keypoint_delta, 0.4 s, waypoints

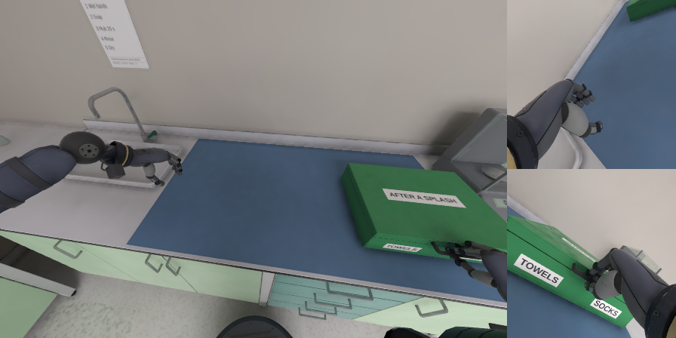R 553 485 182, 10 74 67, 10 -68 73, 0, tips 14 37 124, 24 51 126, 5 51 124, -13 53 122, -28 51 110. L -278 402 393, 10 99 10, -68 14 -72, 45, tips 15 -17 124, 21 -77 125, 4 -77 126, -13 -78 122, -28 -80 109. Base. Head -6 43. Camera 1477, 0 68 73, 100 0 0

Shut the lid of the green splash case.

R503506499498502498498502499t504515494i496486494m500498499r501498499l504496498 L500500499497500497503498504t500500500i500500500m500500500r500501500l500500500 B500500500
